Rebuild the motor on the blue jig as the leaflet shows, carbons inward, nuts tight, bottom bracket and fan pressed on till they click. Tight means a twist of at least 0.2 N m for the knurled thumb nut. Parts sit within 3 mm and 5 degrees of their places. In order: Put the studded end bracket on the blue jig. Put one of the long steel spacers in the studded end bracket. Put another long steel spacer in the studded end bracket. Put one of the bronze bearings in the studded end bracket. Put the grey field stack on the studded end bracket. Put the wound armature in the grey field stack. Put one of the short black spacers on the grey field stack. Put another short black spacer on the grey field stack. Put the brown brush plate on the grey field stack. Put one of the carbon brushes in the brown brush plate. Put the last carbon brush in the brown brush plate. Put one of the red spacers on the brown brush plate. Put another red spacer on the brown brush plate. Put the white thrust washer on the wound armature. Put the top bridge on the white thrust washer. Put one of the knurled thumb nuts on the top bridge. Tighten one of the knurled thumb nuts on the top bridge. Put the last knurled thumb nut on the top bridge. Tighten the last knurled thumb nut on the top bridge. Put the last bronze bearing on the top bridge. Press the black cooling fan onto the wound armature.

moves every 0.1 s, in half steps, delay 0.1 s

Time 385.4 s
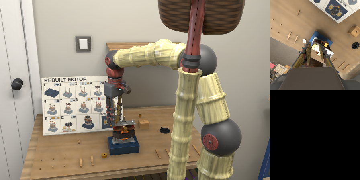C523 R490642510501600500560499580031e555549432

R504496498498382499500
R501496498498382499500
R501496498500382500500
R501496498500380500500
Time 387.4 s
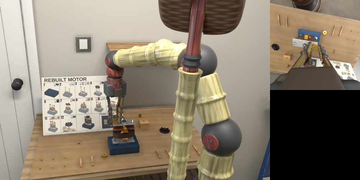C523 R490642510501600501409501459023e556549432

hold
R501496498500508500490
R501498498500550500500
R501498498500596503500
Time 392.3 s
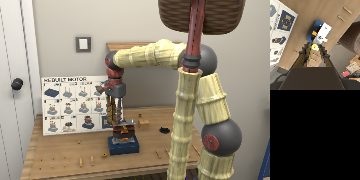C523 R490642510501600501584499446031e556549432

R503496500499390502500
R503498500500398500500
R503500500500436500500
R503504500
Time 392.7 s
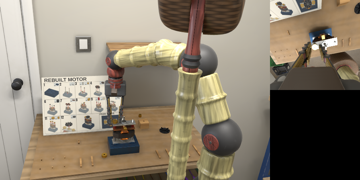C523 R490642510501600501598499518031e556549432

R503504500
R501500498500500500484
hold
hold
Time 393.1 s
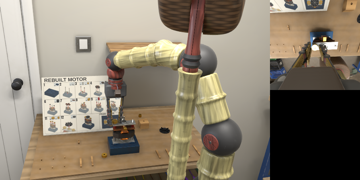C523 R490643510501600500597499522031e556549432

hold
hold
hold
R503498500
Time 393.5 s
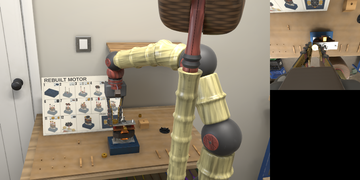C523 R490643510501600500597499522023e556549432

hold
R503498500500504500500
R503498500500524500500
R504498498500548500500
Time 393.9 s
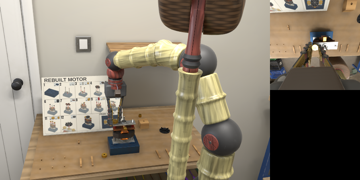C523 R490643510501600500598499522023e555549432

R502498497502568501500
R502498497502580501500
R503496500502586501500
R502496497500584500500
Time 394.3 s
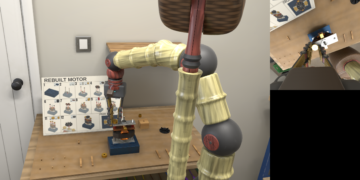C523 R490643510501600501597500477023e556549432

R502496497500580500500
R503496500502574501500
R504496498500562503500
R502496497500550500500
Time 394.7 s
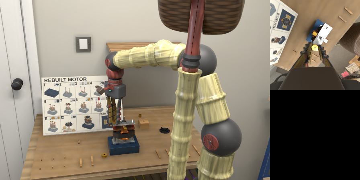C523 R490643510501600501564500423023e556549432

R502496497500538500500
R502496497500530500500
R504496498500520500500
R504496498500514500500
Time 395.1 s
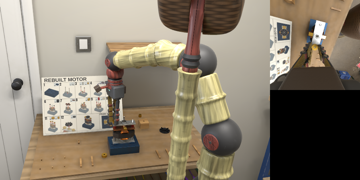C523 R490643510501600501544500410023e556549432

hold
hold
R504496498500508500500
R504496498500514500500
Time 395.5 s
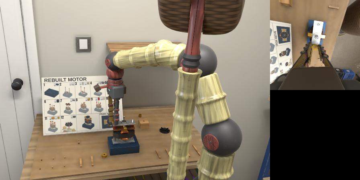C523 R490643510501600501538500408023e556549432

R502496497500512500500
hold
hold
R504496498499508502500
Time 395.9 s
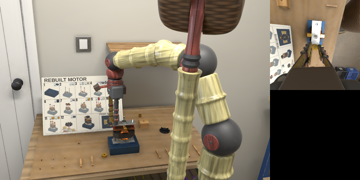C523 R490643510501600501532501405023e556549432

R504496498499514502500
R504496498500512500500
hold
hold
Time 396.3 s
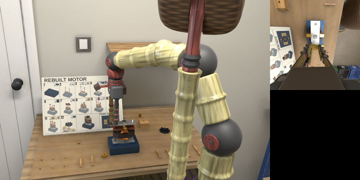C523 R490643510500600501526501403023e556549432

R502496497500500500510
R502496497500500500508
hold
hold
hold
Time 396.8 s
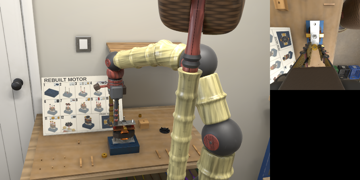C523 R490643510501600501526501403029e556549432

hold
hold
R503492500
R504488498500492500500
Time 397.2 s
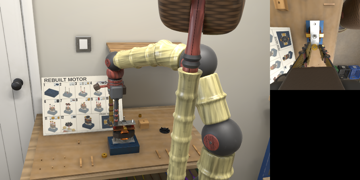C523 R490643510501600501526501403031e556549432

R504490498498452499500
R503494500498406499500
R502498501498386499500
R504498501500382500500
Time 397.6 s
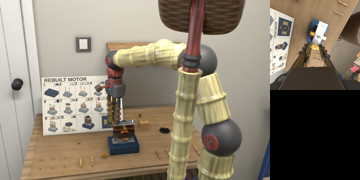C523 R490642510501600501566500425031e556549432

R506496499499380502500
R504496498497380500500
R503498500498382499500
R502498501500382500500
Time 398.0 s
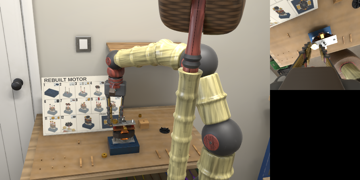C523 R490642510501600500599499515031e556549432

R502496501500382500500
R503496500498382499500
R501498498498380499500
R501498498500380500500
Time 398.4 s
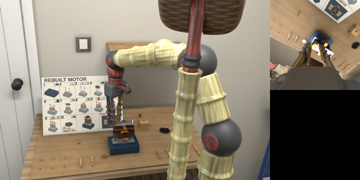C523 R490642510501600500551499586031e555549432

R501496498500382500500
R503496500500382500500
R503496500498382499500
R501496498498382499500
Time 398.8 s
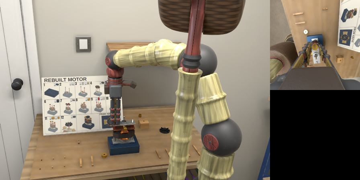C523 R490642510501600500465500594031e556549432

R501496498500382500500
R502498497500380500500
R504496498500380500500
R503496500498382499500
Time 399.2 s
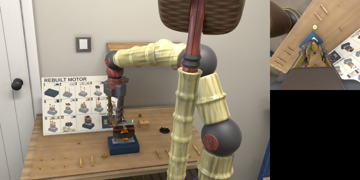C523 R490642510501600501409500542031e556549432

R503496500498382499500
R501498498498390499484
R502498497499430502500
hold
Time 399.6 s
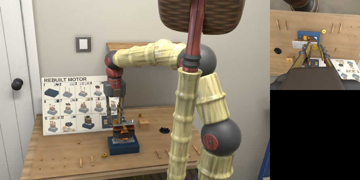C523 R490642510501600501407501463031e555549432

hold
R503496500500500500500
hold
hold
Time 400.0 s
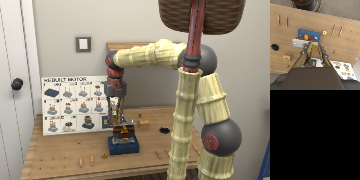C523 R490642510501600500409501459023e556549432

hold
hold
hold
R501496498500508500490
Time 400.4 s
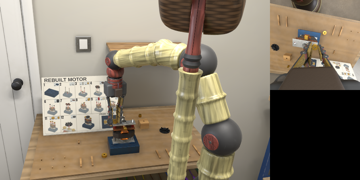C523 R490642510501600500409501459023e556549432

R501496498502550501500
R501496498502594501500
R501496498502616501500
R501496498500622500500
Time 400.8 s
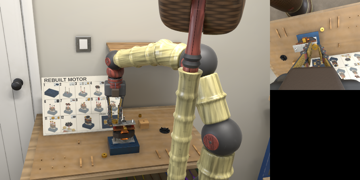C523 R490642510501600501401501513023e556549432

R501496498502624501500
R501496498502622501500
R501496496500622503500
R503498500500622503500
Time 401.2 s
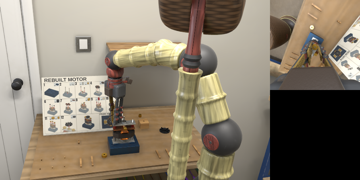C523 R490642510501600501448500585023e556549432

R501498498500624503500
R501498498500622500500
R501498498500620500500
R501498498502622501500
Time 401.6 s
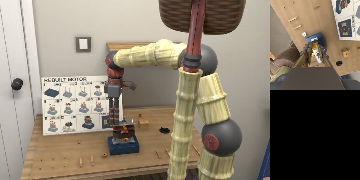C523 R490642510501600501534499594023e555549432

R504498498502622501500
R501496498500622503500
R502496497500620503500
R502496497502620501500
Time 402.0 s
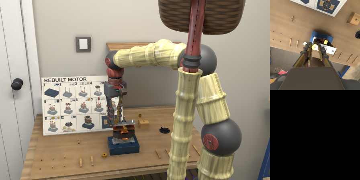C523 R490642510501600501594499533023e556549432

R502496497502622501500
R502496497502622501500
R502496497500622503500
R502498497502620501500
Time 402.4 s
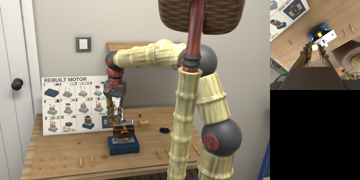C523 R490642510501600501590499457023e556549432

R504498498502620501500
R502498497502620501500
R502498497500622503500
R502498497499622502500
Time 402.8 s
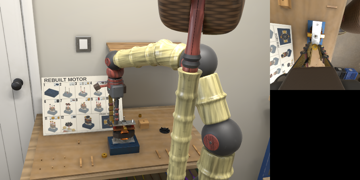C523 R490642510501600501524501403023e556549431

R502498497500620500500
R501498496502612501500
R501498496502572501500
R502496497500528500500
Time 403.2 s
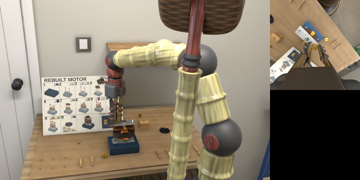C523 R490642510501600501445501416023e556549432

hold
hold
R502496497499500502510
R502496497499500502508
hold
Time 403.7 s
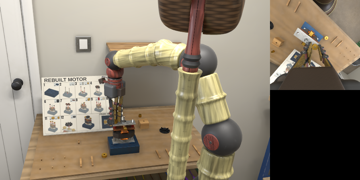C523 R490642510501600501440501420022e556549432

hold
R503498500500492500500
R504498501498454499500
R503496500498414499500
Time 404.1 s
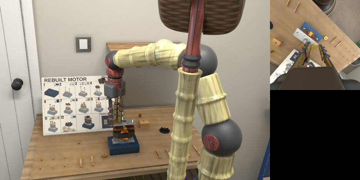C523 R490642510501600501442501419031e556549432

R503496500500396500500
R504496498500392500500
R507496498498392499500
R506498499498392499500
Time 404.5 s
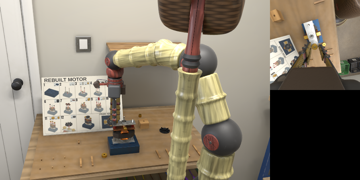C523 R490642510501600501509501400031e556549432

R503498500497392500500
R503496500497390500500
R503496500500390500500
R503496500500392500500
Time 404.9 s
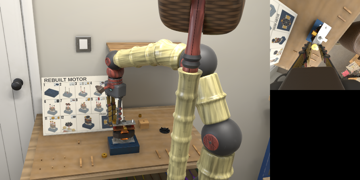C523 R490642510501600500579499438031e556549432

R503496500500392500500
R502498501498400499500
R503502500498438499500
R503504500500476500500
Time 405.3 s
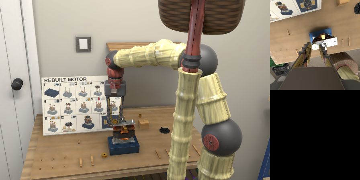C523 R490642510501600501599499512031e556549432

R504502498
R504500498500500500484
R503498500
hold
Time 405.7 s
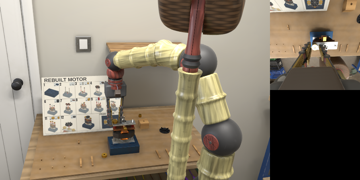C523 R490643510501600501597499523031e556549432

hold
hold
hold
hold
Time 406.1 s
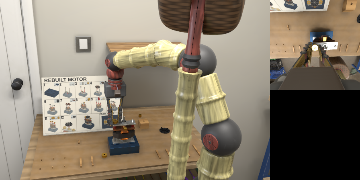C523 R490643510501600500597499523023e555549432

hold
R503496500502504501500
R503496500502524501490
R503496500502548501500
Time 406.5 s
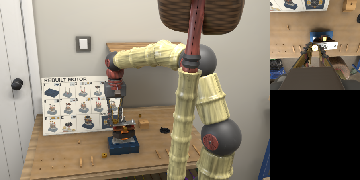C523 R490643510501600501598499520023e556549432

R503496500500568500500
R503496500500580500500
R504494498502586501500
R504494498502586501500
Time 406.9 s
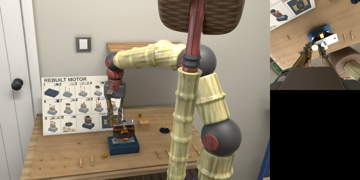C523 R490644510501600500595499470023e556549432

R502494497502580501500
R502494497500574500500
R504494498500564500500
R506494499500552500500
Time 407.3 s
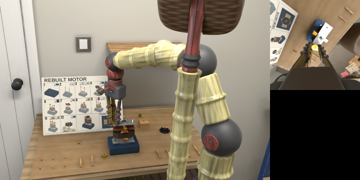C523 R490644510501600500564500423023e556549432

R504494498500538500500
R502494497500528500500
R502494497500520500500
R504494498500514500500
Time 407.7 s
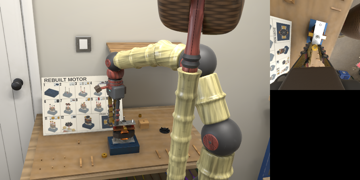C523 R490644510501600500545500411022e556549432

hold
R504494498500504500500
hold
hold
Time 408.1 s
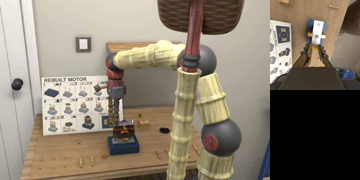C523 R490644510500600500539500408022e556549432

R504494498500508500500
R504494498500514500500
R504494498500512500500
hold
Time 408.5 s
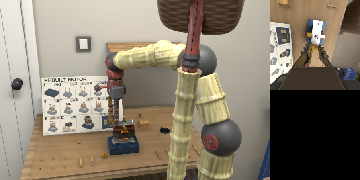C523 R490644510500600500534500406022e556549432

hold
R504494498500508500500
R504494498500514500500
R502494497500512500500
